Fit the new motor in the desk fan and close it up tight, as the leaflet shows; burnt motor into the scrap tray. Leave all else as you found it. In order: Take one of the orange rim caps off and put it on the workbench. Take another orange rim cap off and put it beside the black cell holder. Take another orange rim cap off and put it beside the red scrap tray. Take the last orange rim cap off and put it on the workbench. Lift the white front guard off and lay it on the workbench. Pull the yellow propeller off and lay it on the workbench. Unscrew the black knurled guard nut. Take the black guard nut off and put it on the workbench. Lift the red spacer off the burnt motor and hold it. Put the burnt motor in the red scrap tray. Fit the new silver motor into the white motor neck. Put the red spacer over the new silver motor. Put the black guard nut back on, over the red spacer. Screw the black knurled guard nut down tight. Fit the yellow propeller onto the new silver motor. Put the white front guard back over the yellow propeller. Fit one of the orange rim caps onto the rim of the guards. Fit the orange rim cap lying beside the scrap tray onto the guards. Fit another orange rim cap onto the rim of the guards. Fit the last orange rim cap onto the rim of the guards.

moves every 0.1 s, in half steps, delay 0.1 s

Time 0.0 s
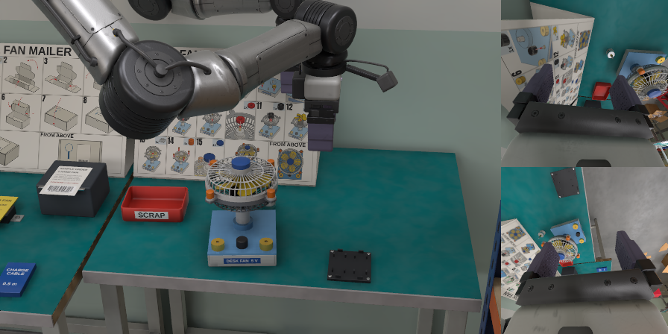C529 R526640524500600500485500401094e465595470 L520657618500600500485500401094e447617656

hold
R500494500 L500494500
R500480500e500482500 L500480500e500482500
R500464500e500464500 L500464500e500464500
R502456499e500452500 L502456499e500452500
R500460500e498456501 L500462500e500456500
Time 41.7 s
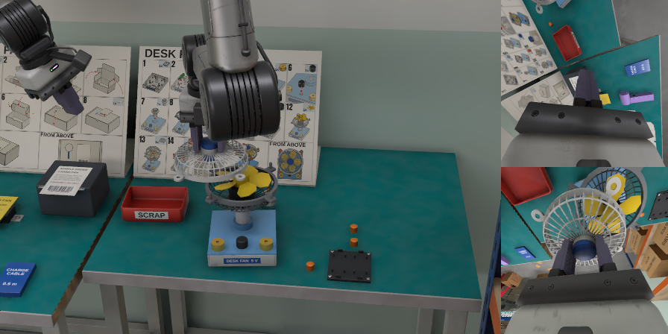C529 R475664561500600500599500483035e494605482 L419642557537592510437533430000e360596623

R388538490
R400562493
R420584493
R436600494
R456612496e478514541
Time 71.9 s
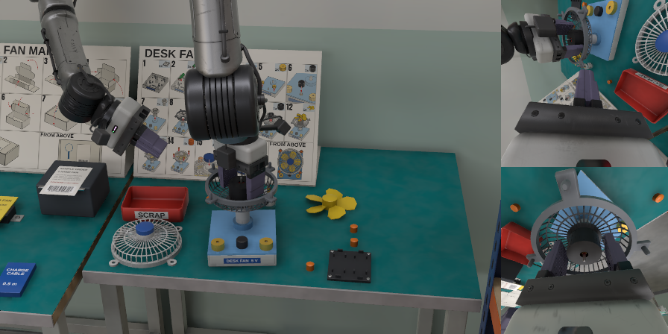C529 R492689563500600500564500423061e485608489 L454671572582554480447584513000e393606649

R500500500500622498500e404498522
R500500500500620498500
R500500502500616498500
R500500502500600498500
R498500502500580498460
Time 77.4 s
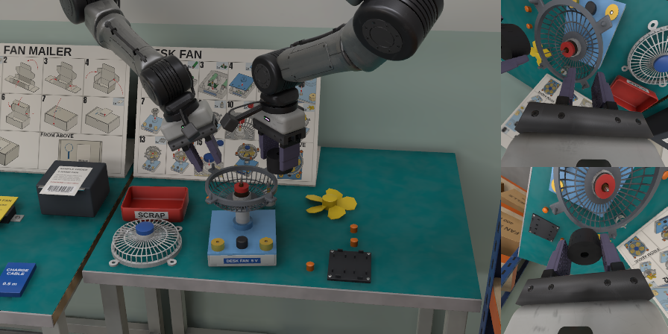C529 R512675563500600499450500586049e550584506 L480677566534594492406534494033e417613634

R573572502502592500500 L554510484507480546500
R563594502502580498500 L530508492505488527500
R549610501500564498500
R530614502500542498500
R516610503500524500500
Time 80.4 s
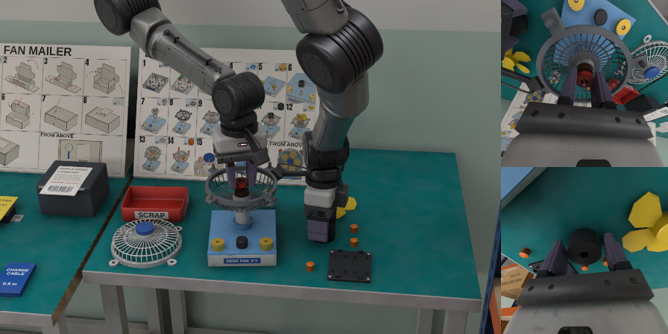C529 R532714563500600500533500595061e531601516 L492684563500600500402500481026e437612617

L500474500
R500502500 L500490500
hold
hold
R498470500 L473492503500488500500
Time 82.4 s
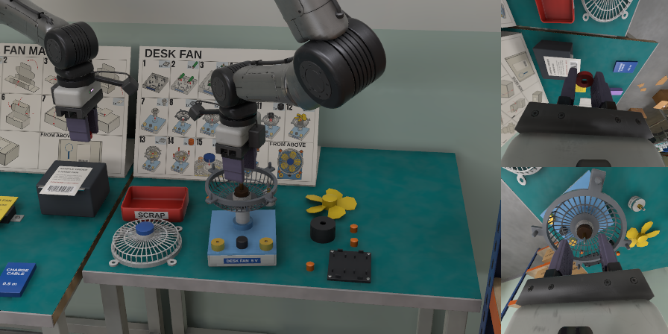C529 R492679563500600500542500591043e529599499 L416663574500600500477500403026e361596630

hold
L500500500
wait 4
R500500498
hold
hold
hold
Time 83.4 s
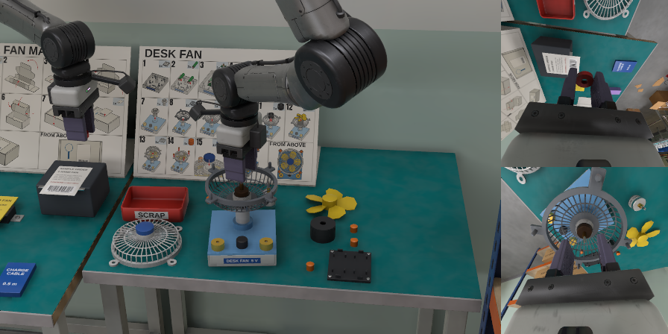C529 R492680563500600500542500591041e530599499 L416663574500600500478500402026e360595630

R500524500
R500546502500502500500
R500554502
R500544502
R500526498
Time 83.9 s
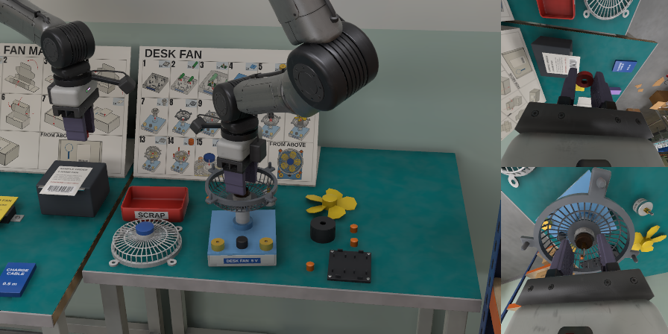C529 R492688563500600500543500590041e527601501 L416663574500600500478500402026e360595630

hold
hold
R500498500500500500460
hold
hold
hold
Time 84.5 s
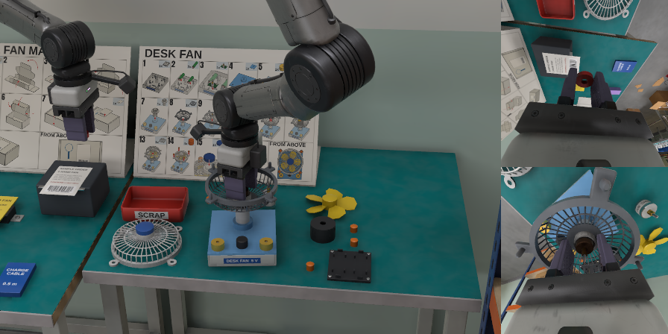C529 R492690563500600500543500590041e526601502 L416663574500600500478500402026e360595630

hold
hold
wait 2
R500498500
R500488500
R500474500
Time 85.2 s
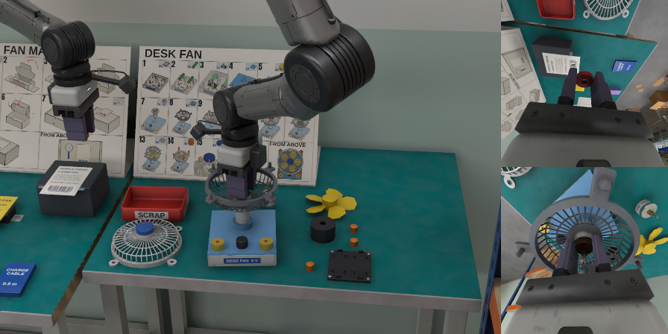C529 R492690563500600500543500590027e526601502 L416663574500600500478500402026e360595630

R502462500
R502458500
R500472500
R500488500
hold
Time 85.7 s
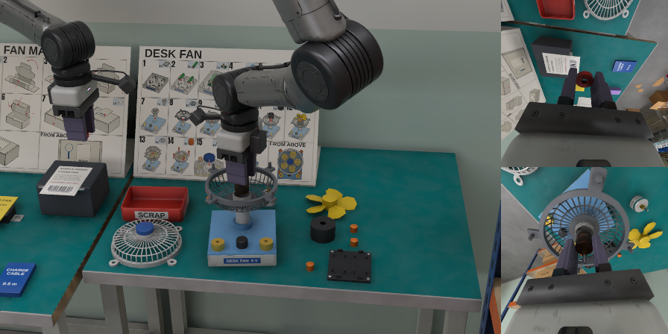C529 R492682563500600500543500590027e528599499 L416663574500600500478500402026e360595630

hold
R493472505500498500500
R481446513
R454436530500494500500
R423448548500490500500
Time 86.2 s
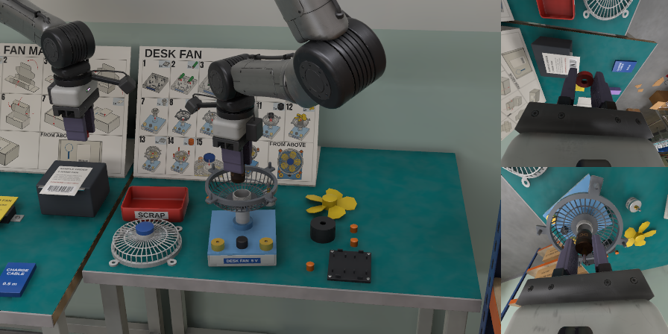C529 R490675564500600500542500591027e529599499 L416663574500600500478500402026e360595630

R398476562500488500500
R392504565500488500500e437544584
R392532565500486500500
R398548564500486500500
R405564557500488502500
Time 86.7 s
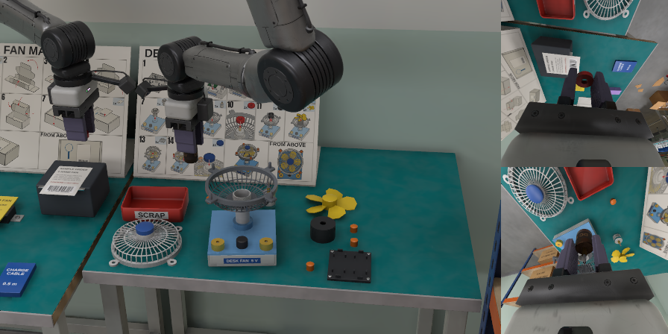C529 R464674580500600500531500595027e517608516 L416663574500600500478500402026e360595630

R415576551500490502500
R431594540500492500500
R447604532502494500500
R470602517502496500500
R489590506
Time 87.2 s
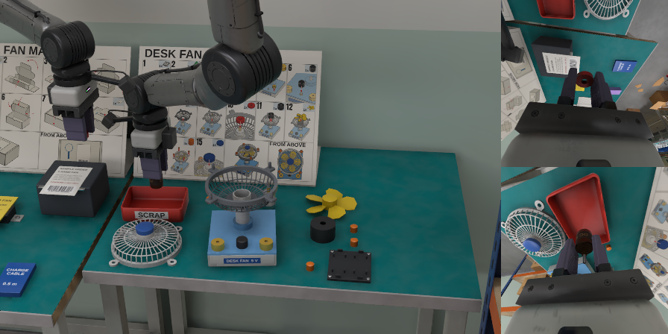C529 R446697591500600500524500597027e495613534 L416663574500600500478500402026e360595630

R500566500
R502542498500500500515
hold
R500506500
hold
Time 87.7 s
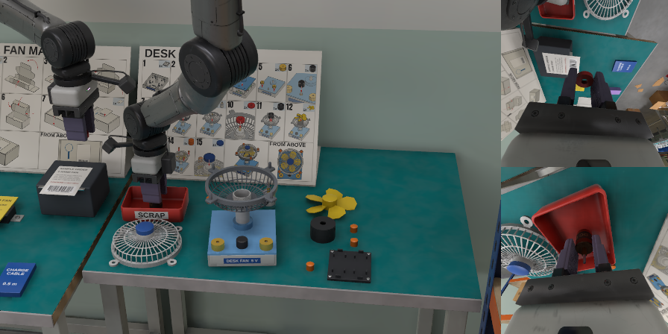C529 R445709591500600500524500597027e485612541 L416663574500600500478500402026e360595630

hold
hold
hold
hold
R502470500
R504438499500498500500
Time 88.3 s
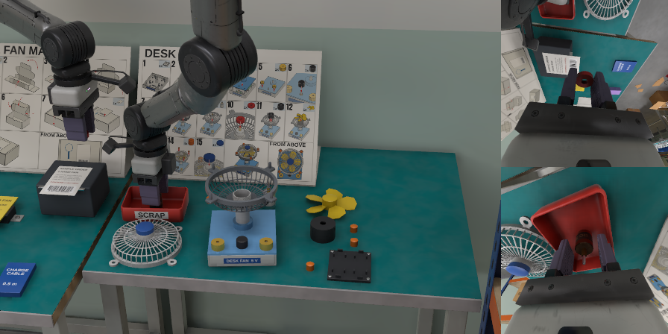C529 R445709591500600500524500597042e485612541 L416663574500600500478500402026e360595630

R516410499500488500500e569498471
R533400500500476500500e585492480
R564404506500452500500
R591420505500432500500
R613440508500416500500
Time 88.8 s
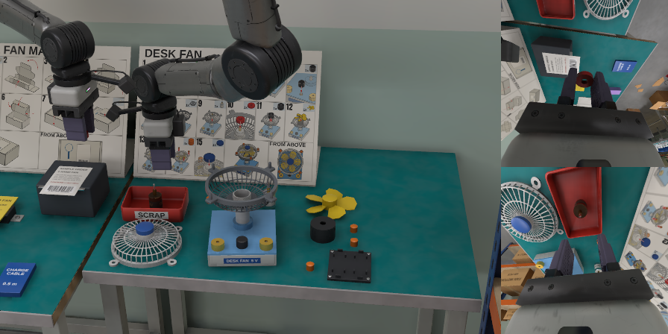C529 R454687592500600500500500600042e503611535 L416663574500600500478500402026e360595630

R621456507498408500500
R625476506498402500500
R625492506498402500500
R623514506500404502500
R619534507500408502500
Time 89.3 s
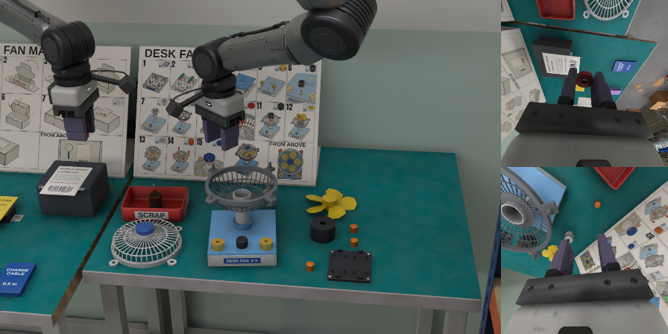C529 R485679593500600500427500568042e534597541 L416663574500600500478500402026e360595630

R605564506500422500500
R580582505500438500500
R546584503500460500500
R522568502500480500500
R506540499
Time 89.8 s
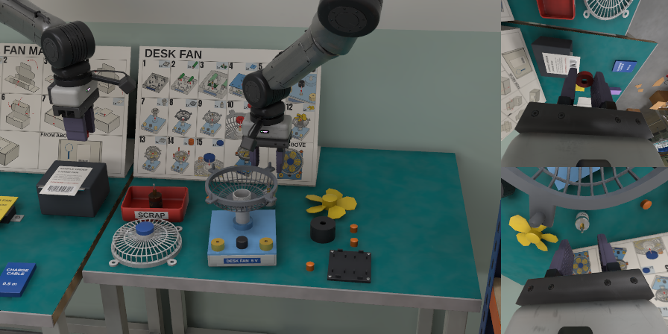C529 R506697595500600500402500519042e540590548 L416663574500600500478500402026e360595630

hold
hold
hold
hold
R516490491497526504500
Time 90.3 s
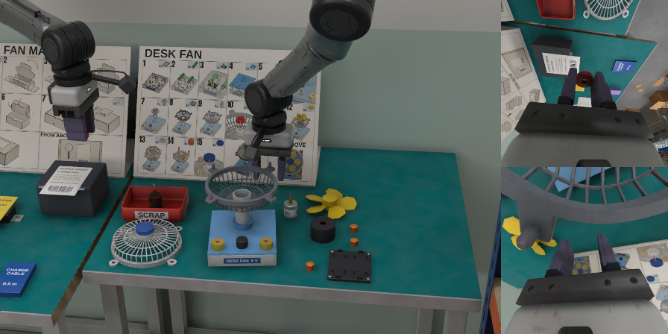C529 R506700595500600500402500518042e536592549 L416663574500600500478500402026e360595630

R534482480493554507500
R554486466488578508500
R557496458486588509500
R545512458486580509500
R534520464487562506500
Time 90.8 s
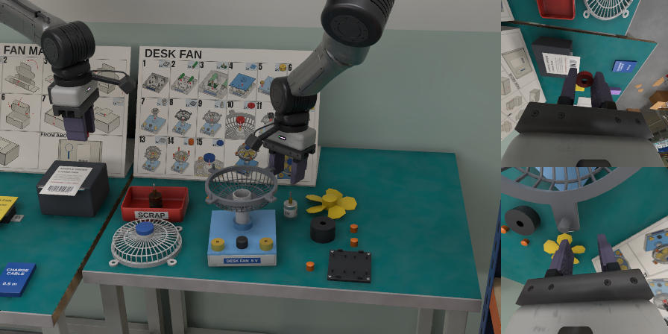C529 R516698588491599494427498568042e541592540 L416663574500600500478500402026e360595630

R516516481491534502500
R505506493
R502500500500502500500
hold
R500500500
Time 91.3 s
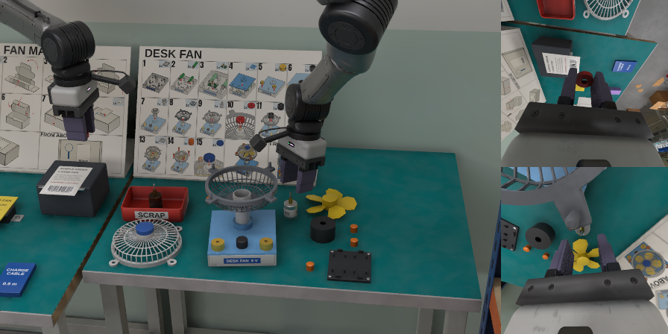C529 R520700584488599491443500582042e541593536 L416663574500600500478500402026e360595630

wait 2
R498524498500498500500
R497546495
R493554495
R495544495502498500460
R498526498
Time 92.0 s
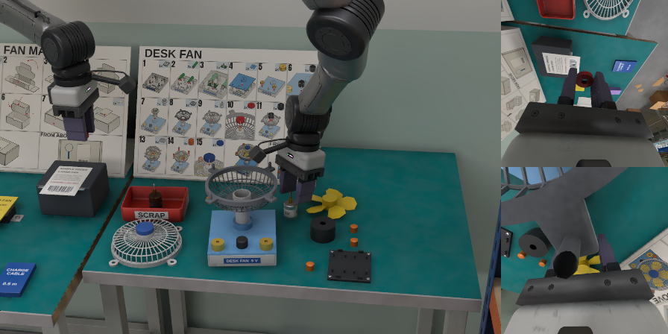C529 R519707583487599491443500582042e535597539 L416663574500600500478500402026e360595630

hold
hold
hold
hold
R500496500
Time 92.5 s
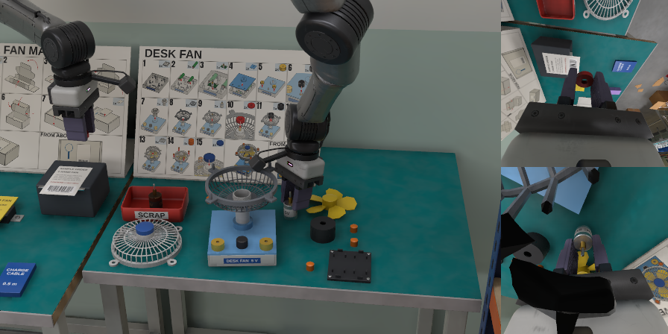C529 R519711583488599492442499582027e532599540 L416663574500600500478500402026e360595630

R504472503e530482494
R507444503
R513414505
R509396504
R504384503
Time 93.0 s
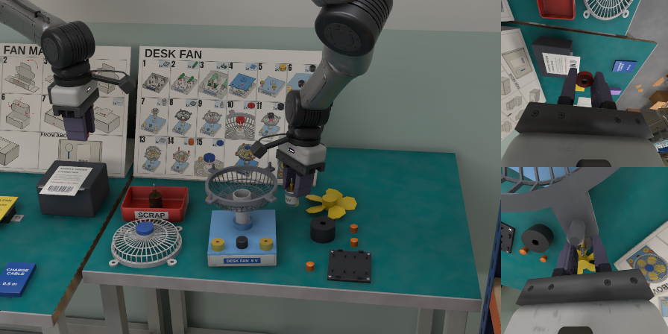C529 R520701584488599492442499581027e541593536 L416663574500600500478500402026e360595630

R496378497
R473386481
R448404461
R422438442
R408474429
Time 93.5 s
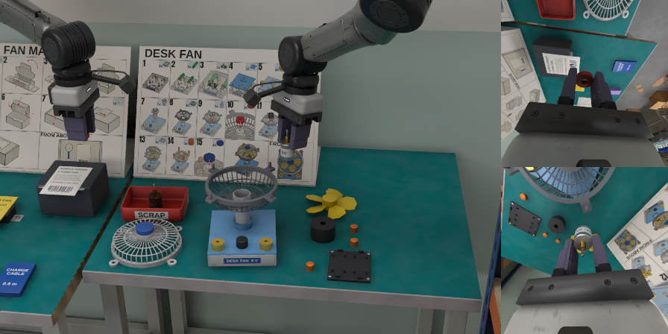C529 R516672580488599492442499581027e555581525 L416663574500600500478500402026e360595630

R404520428e471532470
R416552439
R446566461
R474560479
R493538493
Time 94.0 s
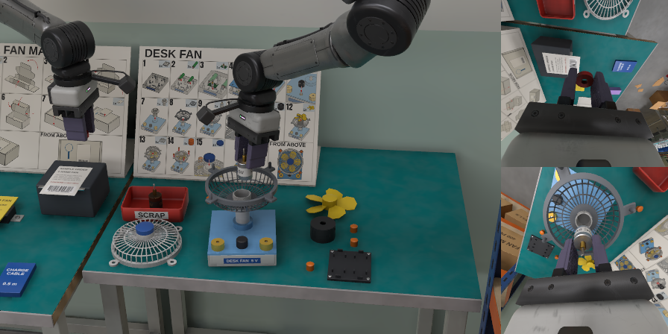C529 R495677565488599492442500581027e548588518 L416663574500600500478500402026e360595630

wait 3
R500500500
hold
hold
R499508504
R499518506
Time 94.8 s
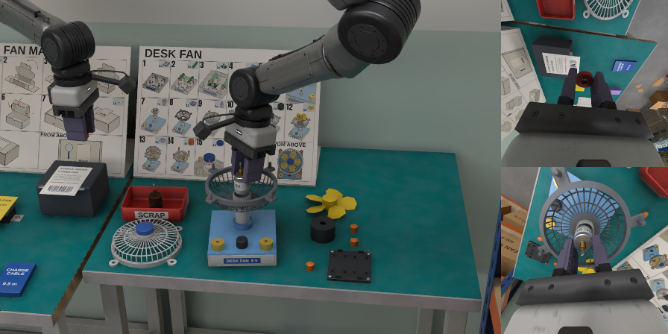C529 R494682564488599492442499581027e546590519 L416663574500600500478500402026e360595630

R499528504
R500532500
R500532500
R500524500
R500514500
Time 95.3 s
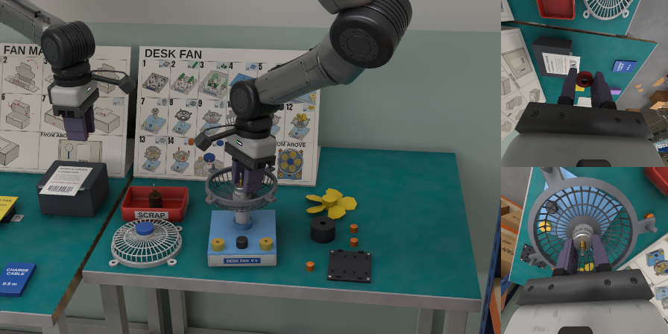C529 R494689565487599492442499582027e543593521 L416663574500600500478500402026e360595630

hold
hold
hold
R500500500
hold
hold
hold
R500500500500500500514
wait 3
